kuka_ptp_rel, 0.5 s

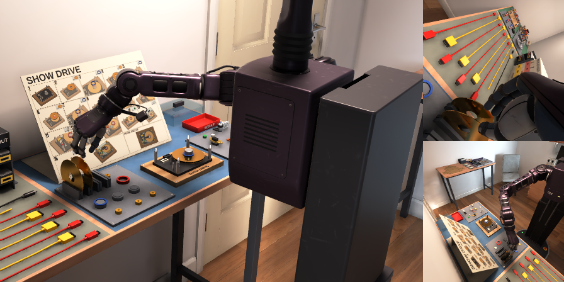R joints 66 28 -70 79 79 -54 -47, 591 -16 134, 34 -3 -94, 9 100 0, 16, tips 13 25 105, 20 53 106, 5 54 105, -8 34 56, -18 33 50. Torso joints 742. Base. Camera -380 842 754, 52 -75 -41, -81 -59 6

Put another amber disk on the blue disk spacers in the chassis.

PTP_REL {A1 -1.29, A2 -1.16, A3 -0.03, A4 -3.08, A5 0.29, A6 1.36, A7 -2.70}
